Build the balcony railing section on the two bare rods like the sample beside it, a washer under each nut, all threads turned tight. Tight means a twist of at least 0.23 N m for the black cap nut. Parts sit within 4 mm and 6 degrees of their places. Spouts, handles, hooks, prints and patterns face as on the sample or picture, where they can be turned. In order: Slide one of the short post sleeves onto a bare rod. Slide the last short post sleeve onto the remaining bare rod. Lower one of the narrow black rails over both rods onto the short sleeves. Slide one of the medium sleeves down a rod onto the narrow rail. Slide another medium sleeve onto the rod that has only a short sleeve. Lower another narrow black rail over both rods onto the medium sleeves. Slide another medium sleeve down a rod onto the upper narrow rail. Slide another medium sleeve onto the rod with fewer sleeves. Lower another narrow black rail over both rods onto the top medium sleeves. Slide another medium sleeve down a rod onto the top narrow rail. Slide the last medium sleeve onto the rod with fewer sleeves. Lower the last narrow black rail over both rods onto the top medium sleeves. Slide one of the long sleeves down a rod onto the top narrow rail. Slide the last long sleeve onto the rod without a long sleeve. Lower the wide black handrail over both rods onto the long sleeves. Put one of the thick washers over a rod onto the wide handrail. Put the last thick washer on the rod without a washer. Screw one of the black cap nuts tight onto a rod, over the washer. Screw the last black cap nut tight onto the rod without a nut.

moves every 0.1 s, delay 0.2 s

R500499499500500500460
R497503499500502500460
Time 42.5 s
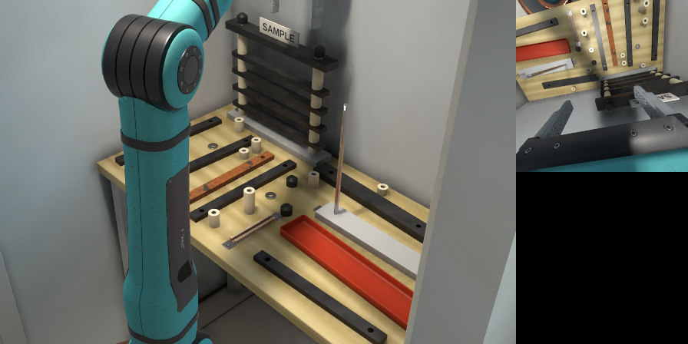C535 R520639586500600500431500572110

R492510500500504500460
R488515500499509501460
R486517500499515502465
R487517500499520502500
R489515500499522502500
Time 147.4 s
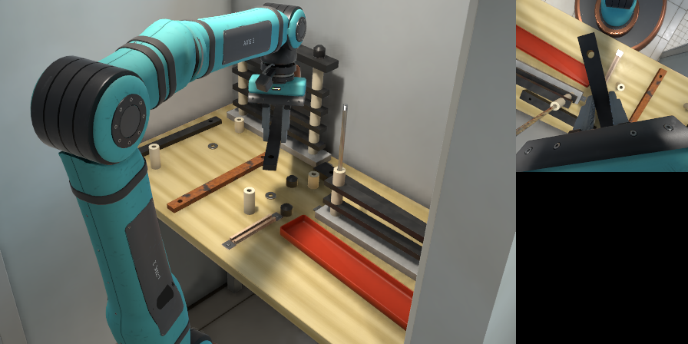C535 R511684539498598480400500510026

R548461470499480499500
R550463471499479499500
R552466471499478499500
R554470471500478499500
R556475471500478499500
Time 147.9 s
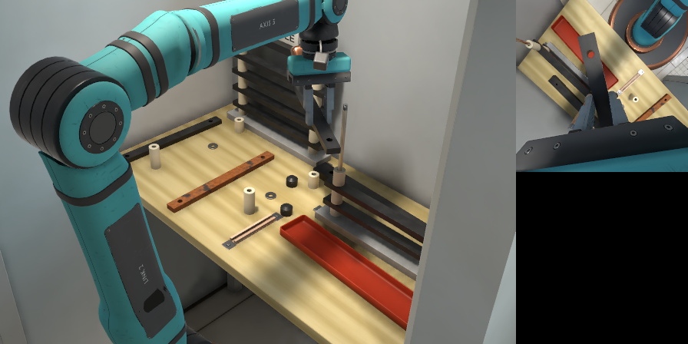C535 R532666525504598480402500478026

R558481472500479499500
R561489472500480499500
R562496473500481499500
R557504476499483499500
R549510480499486499500
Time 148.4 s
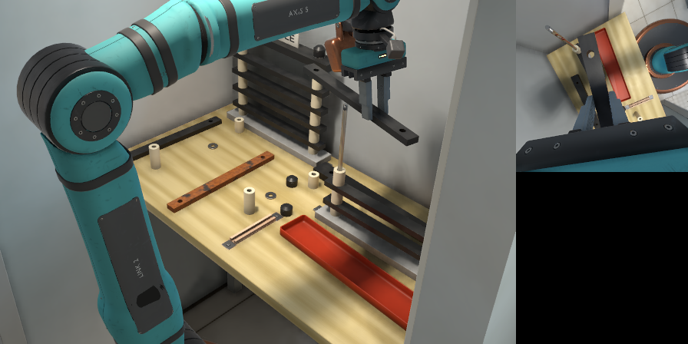C535 R557656513510598483415500447026

R533514487500491499500
R518515493
R506510498
hold
R499500500500500500500
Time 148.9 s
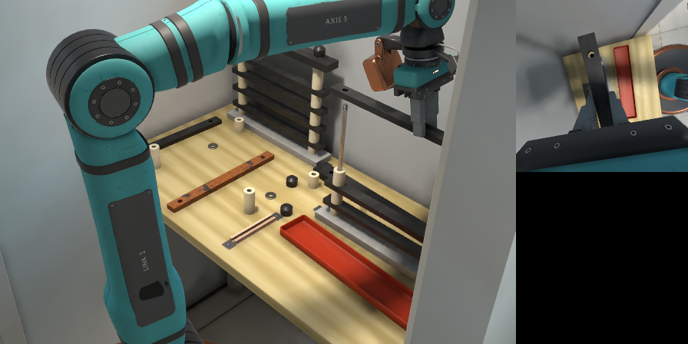C535 R576660505514598485427500432026

R499499500
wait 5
R499499500
hold
hold
R498501500502500499500
R498504499503500498500
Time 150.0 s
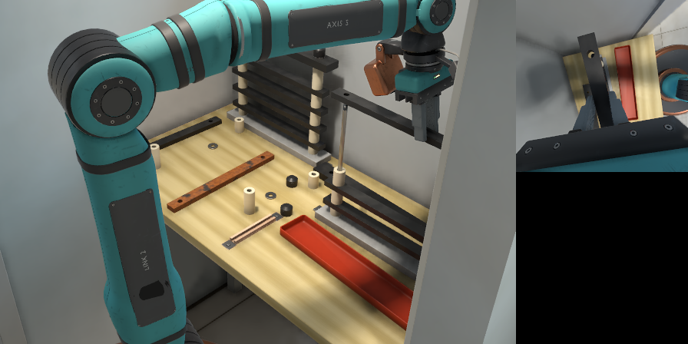C535 R577662505514598485427500432026

R498506499
R499508499501500498500
R499509500
R498510500500499500500
R498515499
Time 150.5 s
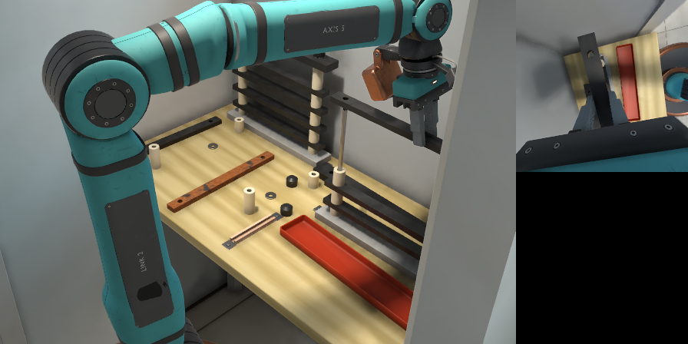C535 R577664505516598487427503432026

R498524499
R499541499499500501500
R499561500498500503500
R500571499498500504500
R500576499498500503500
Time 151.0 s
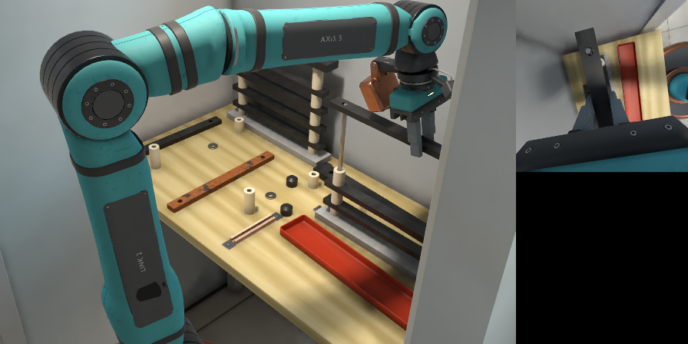C535 R576672505517598487427504432026

R500497499500500499500
hold
R498486500
hold
hold
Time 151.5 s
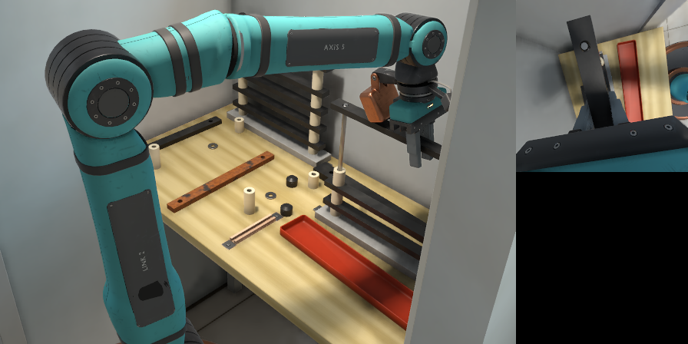C535 R577675505516598487427503432025

R500498499
R500496499
R500497499
hold
R499500499
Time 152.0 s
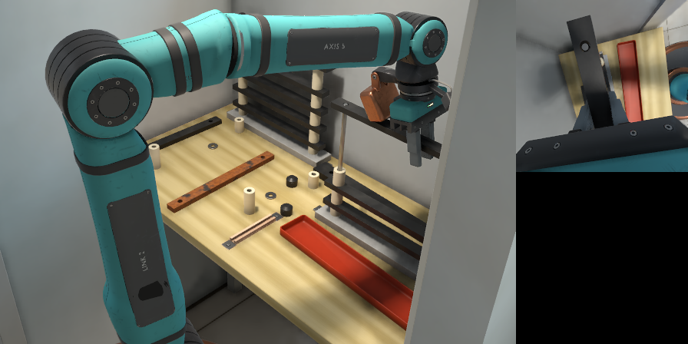C535 R577675505516598487427503432025

R499502499
R499504499
R499505499
hold
R499501500
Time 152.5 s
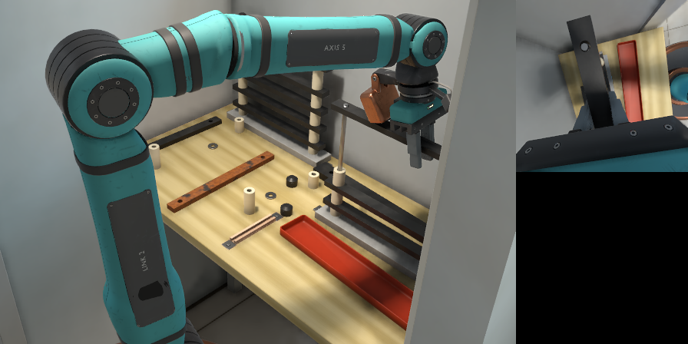C535 R577676505516598487427503432025

hold
hold
R499508499
R499518499499500501500
R499534499
R499545499498500502500
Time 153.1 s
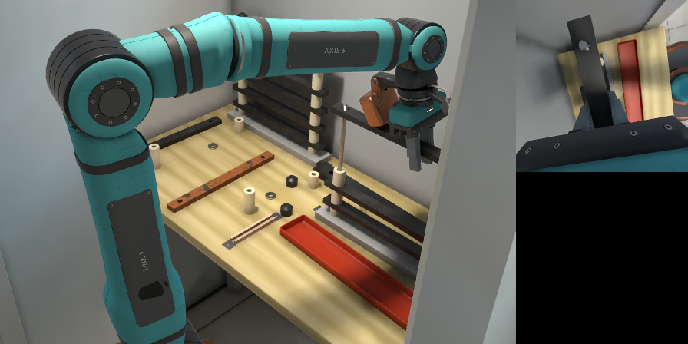C535 R577679505516598486427503432025

R498554499
R498556499
R498551499
R499542499
R499528499
